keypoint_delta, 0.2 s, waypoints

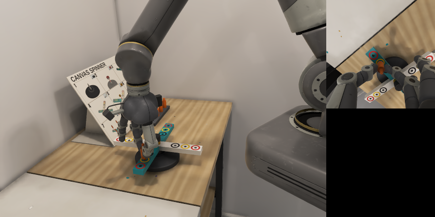R -83 403 676, -2 100 6, -49 -7 87, 13, tips 0 -18 175, 30 94 177, 0 18 178, -30 94 176. Base. Camera 508, -2 39 92, 100 6 0

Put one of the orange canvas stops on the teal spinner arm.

R500501500493500511506502489t500513495i500500500m500478491r500500500 B500500500
